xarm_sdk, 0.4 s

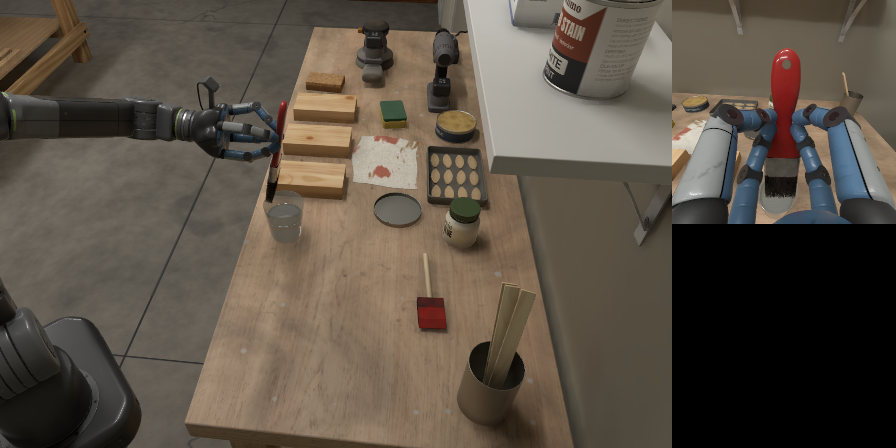R 560 68 249, 69 -71 -12, -59 -47 -66, 18, tips 0 -22 144, 22 2 144, 9 12 149, -11 -11 149. Camera 150 -642 821, 44 56 -70, 78 -62 -1
arm.set_servo_cartesian([560.2, 67.6, 249.3, -100.0, -48.2, -128.2])
arm.set_gripper_position(103)
arm.move_thumb(0.0, -21.9, 144.2)
arm.move_index(22.0, 2.1, 144.2)
arm.move_middle(9.3, 12.3, 148.6)
arm.move_ring(-11.5, -11.0, 148.6)

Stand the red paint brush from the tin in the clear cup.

arm.set_servo_cartesian([569.2, 63.8, 244.4, -94.6, -48.6, -132.4])
arm.set_gripper_position(21)
arm.move_thumb(0.0, -19.2, 143.0)
arm.move_index(16.9, -0.3, 142.3)
arm.move_middle(0.0, -7.0, 138.7)
arm.move_ring(8.0, 0.1, 138.7)
